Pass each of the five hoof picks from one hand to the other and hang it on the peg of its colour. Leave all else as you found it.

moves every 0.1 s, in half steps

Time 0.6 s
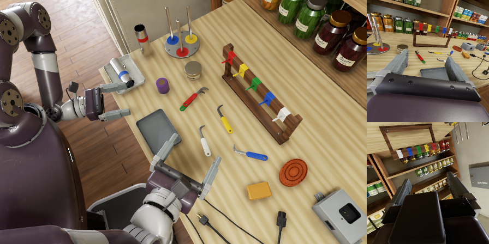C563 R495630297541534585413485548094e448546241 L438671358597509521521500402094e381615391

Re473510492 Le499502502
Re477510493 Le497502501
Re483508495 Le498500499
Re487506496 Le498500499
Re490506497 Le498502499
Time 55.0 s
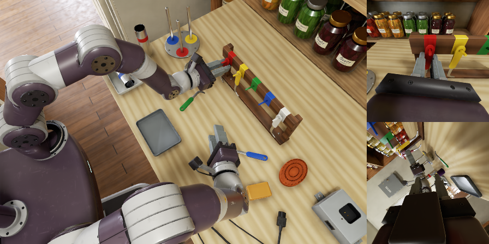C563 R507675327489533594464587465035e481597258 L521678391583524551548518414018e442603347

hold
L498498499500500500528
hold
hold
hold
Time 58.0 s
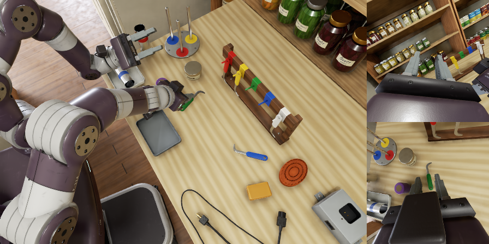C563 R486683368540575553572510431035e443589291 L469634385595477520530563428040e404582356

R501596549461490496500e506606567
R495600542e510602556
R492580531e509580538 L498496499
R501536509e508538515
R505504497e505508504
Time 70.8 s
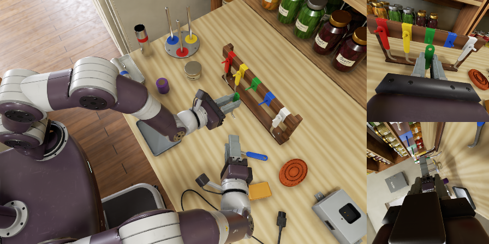C563 R518671317504522597481596479035e479601249 L526676355583524550551501414018e445601323

hold
L505496506
L512496510
L519498514
L522498517
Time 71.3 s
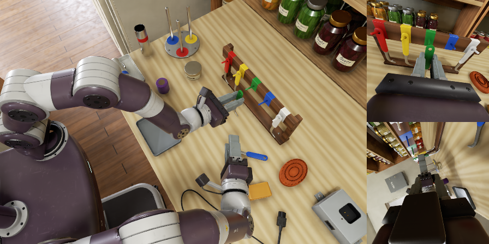C563 R518671317504522597481596479035e479601249 L530676357583524550551501414018e446602324

L518498516
L513500511
L514498509
L513500511
L517502512
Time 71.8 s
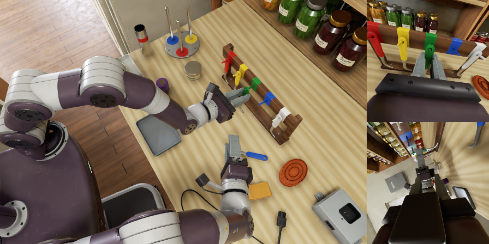C563 R518671317505522597481596479035e479601249 L535677360583524550551501414018e448605326

L519504512
L515502511
L510500507
L503500503
hold
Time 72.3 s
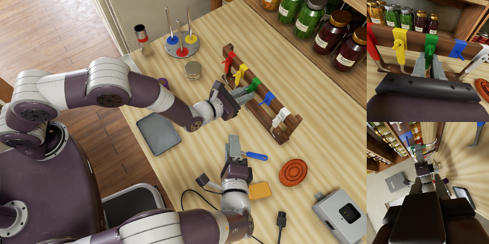C563 R518671318504522597481596479035e479601249 L538678362583524550551501414018e450607327

hold
L498498499500500500528
hold
hold
hold
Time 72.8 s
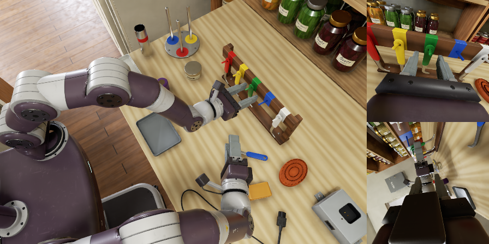C563 R518671317504522597481596479035e479601249 L538678362583524550551501414046e450607327

L496496499
L489494494
L480492490
R500498500500506494500 L467490483504502501500
R501500503500514487491 L460488479509506505494
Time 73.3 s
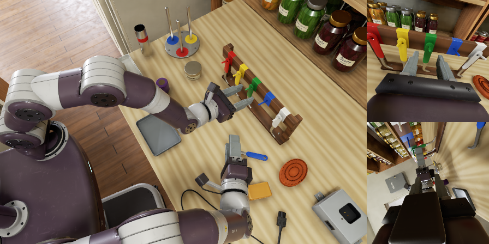C563 R519671318508522597483596480035e479601250 L534676360584524549550503414046e448605326

R505502506498524479500 L462488482524516512500
R506502506495534469500 L468488490536526520500
R509504505491540462500 L476492497548534526500
R510506503486540458500 L481494500556538528500
R510506501480540456500 L483496501561540528500
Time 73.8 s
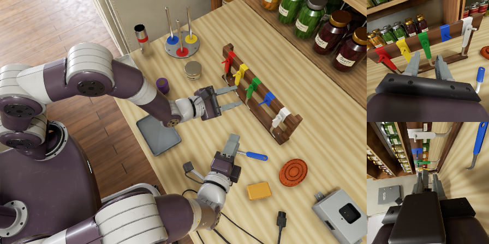C563 R522673319544520587507596474026e471598255 L527674357590525535521546414040e443599330

R510506501474540456500 L483494501561540526500
R508506501469540459500 L481492500562540522500
R506506500463538463500 L481492500564542518500
R504508499457536470500 L481494500564542516500
R505508497453534475500 L481494500565542514500
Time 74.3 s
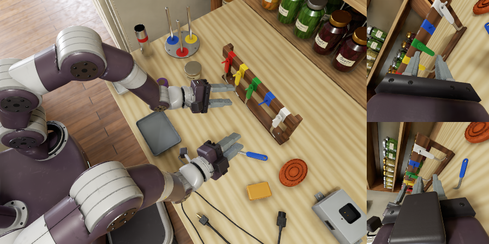C563 R524675319577524560523577440026e461598266 L522673358595527515482588455040e438595337

R505510497449532484500 L481494500565542512500
R503510497445532489500 L479494500565542512500
R501510498445530495500 L479494500564540510500
R501510498443528501500 L479494500565542508500
R500510500445528508500 L479494500565544506500
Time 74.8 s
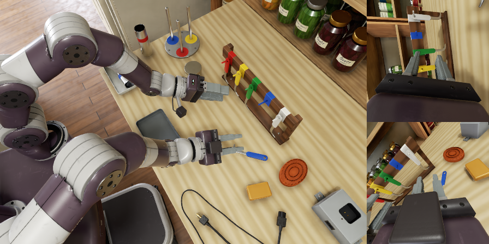C563 R526678318590539521507535407026e453596278 L517672358594533497469592523040e433592344

R498512499450528513500 L481494500565544506500
R496514499457528522500 L481494500564544503500
R494516500467528531500 L479494500565544502500
R491518503481526540500 L479494500563544499500
R490518505492522546500 L479494500563546499500
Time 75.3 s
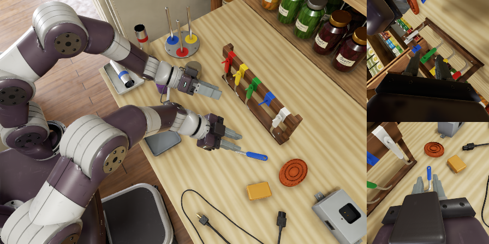C563 R525683319576563485478503402026e453597287 L511671359589542481489559580040e428589348

R494522505500516546500 L481494500564546497500
R499530504506510542500 L481496500563546495500
R507542498508506528500 L480496498563548495500
R512552495505504516500 L479496500561548494500
R515552492 L479496502561550492500
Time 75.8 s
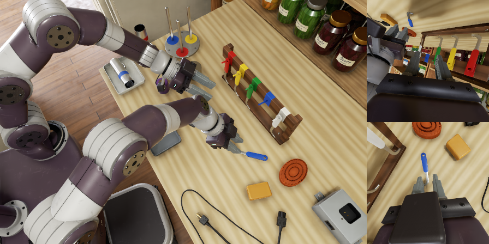C563 R526694320555582483471499404026e460602287 L506670359580552471532505595040e424586350

R513542492 L480496502559550492500
R508526494 L480496502559550492500
R501510496 L479496500559550492500
L479496500560552490500
R499498497 L480496502558552489500
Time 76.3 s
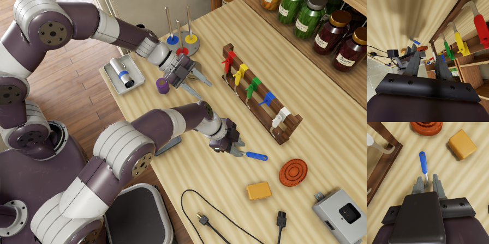C563 R528699319555582483471500404026e463607288 L501670360570563467568455558040e422584350

L480496502557552491500
L480498502555554492500
L480496502555556492500
L480496504554556494500
L480498504552554495500
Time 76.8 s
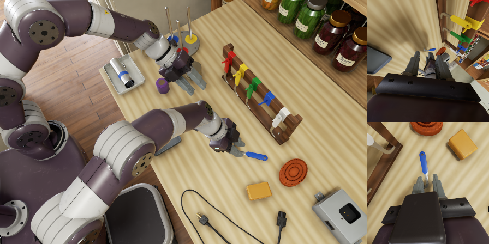C563 R528699319555582483471500404026e463607288 L496670362558576470577437489040e420581348

L482498503545550496500
L487496502535538496500
L491496501524524497500
L496498499511512499500
hold
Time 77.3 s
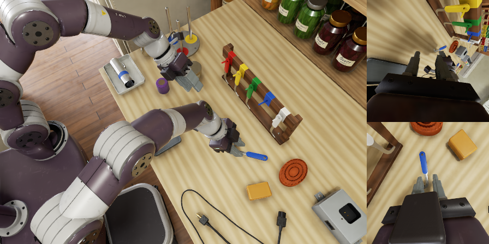C563 R528699319555582483471500404026e463607288 L494669363553581474568441456040e419579346

L499498497500500500500
hold
hold
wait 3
R499498496 L499498496
hold
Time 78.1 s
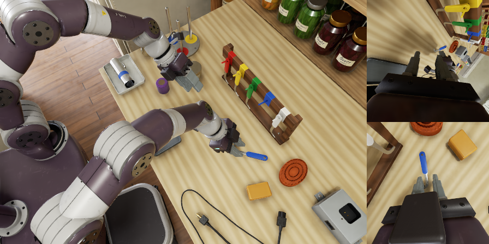C563 R528699319555582483471500404026e463607288 L494669363553581474568441456040e419579346

hold
hold
R503504499
R507512498500498500500
R513522500
R515528499500498500500
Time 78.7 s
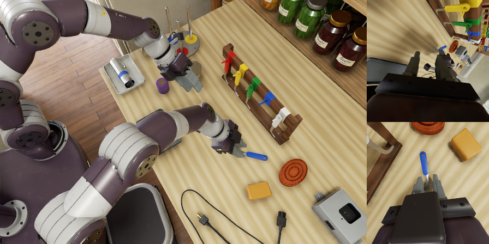C563 R530703319555582483471499404026e464609288 L494669363553581474568441456040e419579346

R513526498
R509522497
R505514497
R501508498
hold
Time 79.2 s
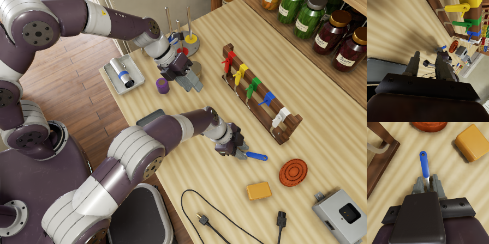C563 R532707319555582483472499404026e466614289 L494669363553581474568441456040e419579346

hold
hold
R499502497500500500474
hold
hold
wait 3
